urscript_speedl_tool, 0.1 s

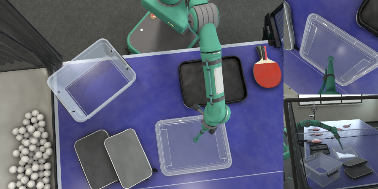R 298 1191 -26, -8 92 -39, 65 35 68, 40. Camera 1244, 1 98 18, 100 -1 0

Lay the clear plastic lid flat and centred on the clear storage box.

speedl(in_tool([-0.001, -0.004, 0.012, 0.00, 0.00, 0.00]), a=5)
rq_move(0)
